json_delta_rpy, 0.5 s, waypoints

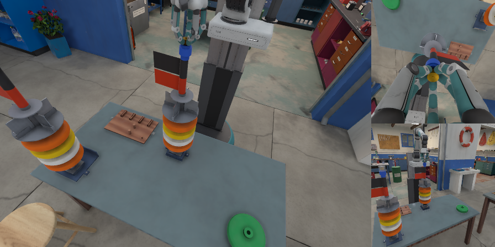R 589 -76 679, 0 0 -100, -67 -74 0, 20, tips 0 -18 147, 17 -6 146, 11 15 147, -11 15 147, -18 -6 147. Base. Camera 1147 122 913, -65 -19 -74, -37 93 8

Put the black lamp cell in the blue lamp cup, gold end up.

{"arm": {"position": {"x": 0.3, "y": 0.7, "z": 6.6}, "grip": 0.16, "thumb": {"thumb_x": 0.0, "thumb_y": -2.2, "thumb_z": -0.7}, "index": {"index_x": 2.3, "index_y": -0.5, "index_z": -0.3}, "middle": {"middle_x": 1.5, "middle_y": 2.3, "middle_z": -0.4}, "ring": {"ring_x": -1.3, "ring_y": 2.2, "ring_z": -0.4}, "little": {"little_x": -2.2, "little_y": -0.6, "little_z": -0.3}}, "base": {"forward": 0.2, "left": 0.1, "turn_left": 0.0}}
